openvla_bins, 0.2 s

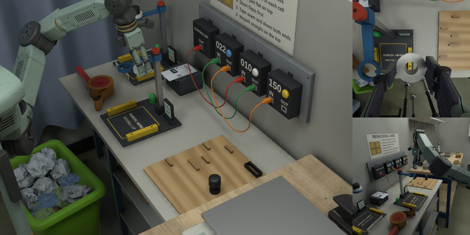R -117 -172 1695, 22 73 65, 48 50 -72, 53. Camera 1165, -6 -80 -60

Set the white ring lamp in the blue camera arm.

101 112 147 128 129 127 103
